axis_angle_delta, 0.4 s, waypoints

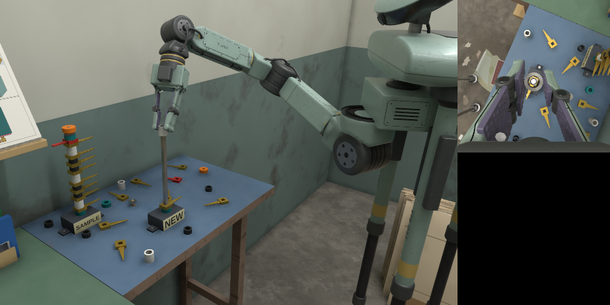R 738 51 290, 6 49 -87, 99 -12 0, 22. Base. Camera 481 966 608, 9 -92 -39, -99 -11 3

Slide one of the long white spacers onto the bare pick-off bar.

position: 0.0 0.0 -11.8; gripper: 1.2
base: 0.0 0.0 0.0
